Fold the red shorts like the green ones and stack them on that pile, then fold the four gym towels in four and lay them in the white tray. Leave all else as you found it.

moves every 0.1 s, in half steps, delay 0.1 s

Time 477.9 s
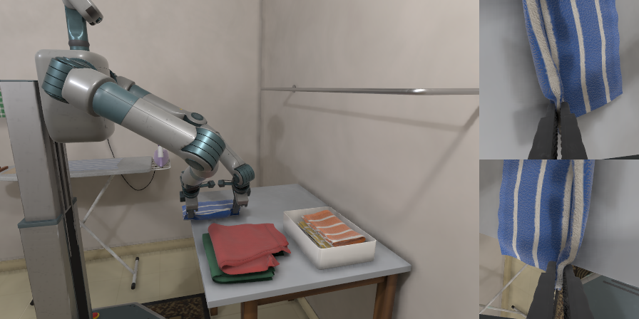C514 R446642556486582556519557420011e475545449 L496643568486582555481443580006e449545578

R505518463504500500500 L505516463504502500500
R504510476 L502510475
R500506489
hold
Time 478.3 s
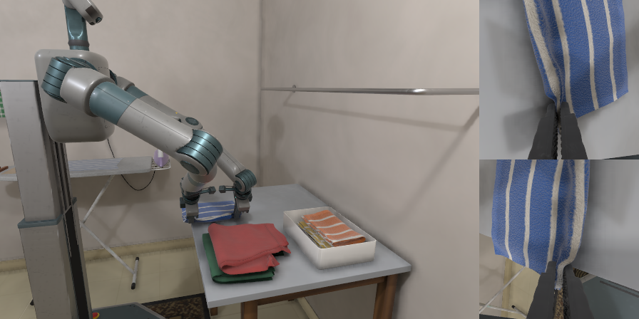C514 R447645550486581558519559422011e473545443 L497646562486581557481441579006e445548564

hold
hold
hold
hold
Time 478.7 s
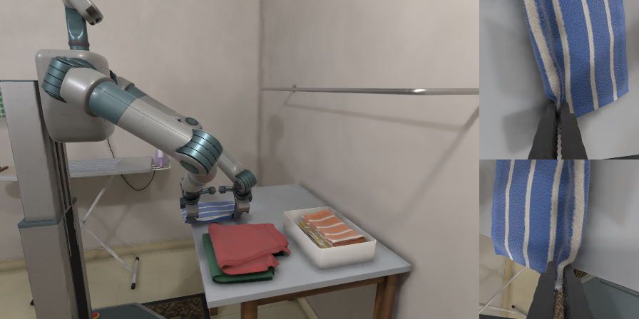C514 R447646549486581558519559422011e473545442 L497646561486581557481441579006e445549563

L497500501
R497502503 L498500504
R496502505
hold
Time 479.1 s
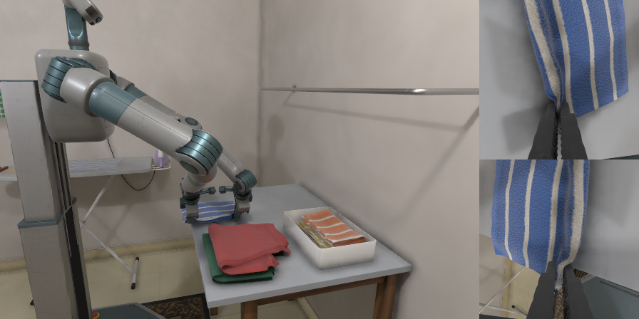C514 R447646549486581558519559422011e473545442 L497646561486581557481441579006e445549563

hold
hold
R498500499500500500510 L497498501500498500510
R498498499498500499513 L497498501500498500518
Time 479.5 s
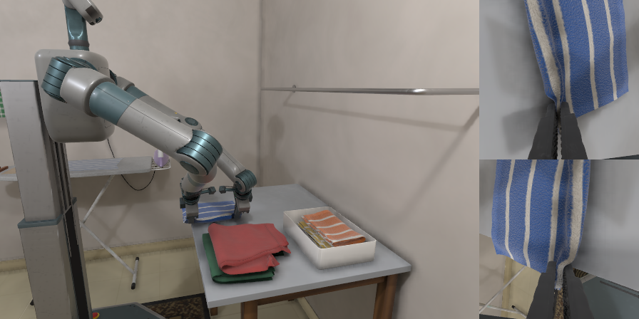C514 R447646550486581558519559422011e473546443 L497646561486581557481441579007e445549563

R501498498 L496498500
R501496498498500499504 L496496500501500498504
R503490488 L500488489
R505480478500500500504 L503478477500500500504
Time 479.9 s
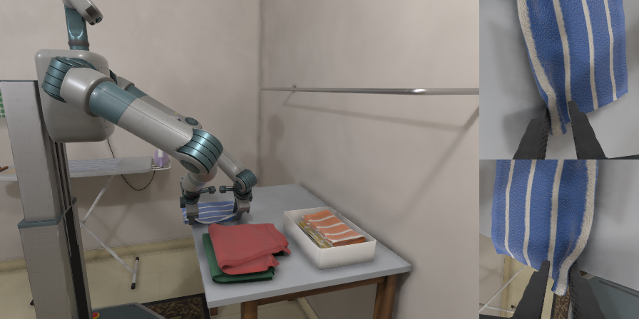C514 R447645549486581557519559421028e473545442 L497645561486581557481441578028e445549563

R504470469498498499500 L503468473496498498500
R503462467494496499505 L499460476493496497506
R502454464486492496500 L497450488486492496500e535448576
R501448468479488493504e542402529 L494446493479488493503
